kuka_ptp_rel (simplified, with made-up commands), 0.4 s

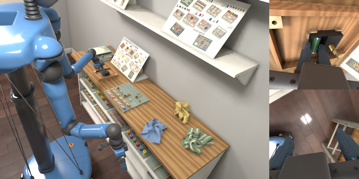R joints 45 5 119 0 -109 -45, 372 -507 909, 19 -18 -97, -2 -98 18, 94. L joints 46 10 94 27 -95 58, 461 469 831, 42 -21 -88, 90 22 38, 17. Torso joints 673. Base. Camera 169 -1052 1862, 30 73 -61, 95 -31 10

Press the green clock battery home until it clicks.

R: PTP_REL {A1 0.05, A2 0.00, A3 0.00, A4 0.03, A5 0.00, A6 -0.03}
L: PTP_REL {A1 0.02, A2 0.24, A3 0.38, A4 0.03, A5 -0.54, A6 0.26}
L: GRIP(0.0)
